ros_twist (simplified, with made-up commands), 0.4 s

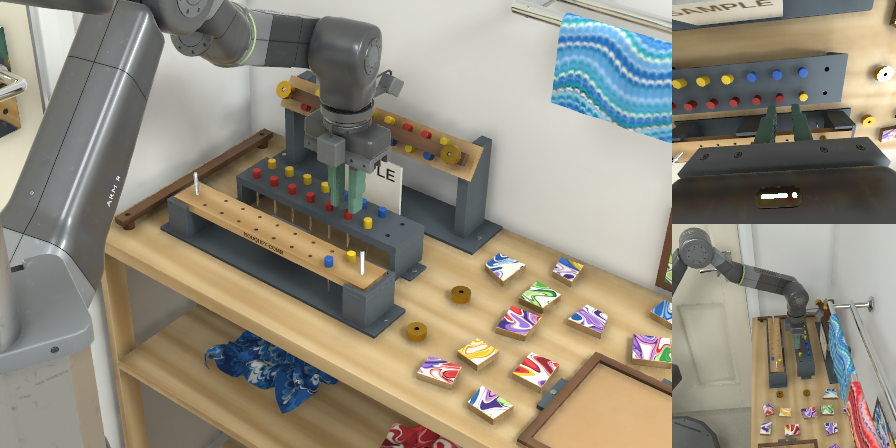R 389 -545 96, -1 0 -100, -90 -43 1, 20. Camera -747 37 944, 73 -37 -57, -44 -90 1

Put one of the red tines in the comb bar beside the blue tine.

twist: {linear: {x: 0.019, y: -0.014, z: -0.052}, angular: {x: 0.00, y: 0.00, z: 0.00}}
gripper: {position: 0.020}
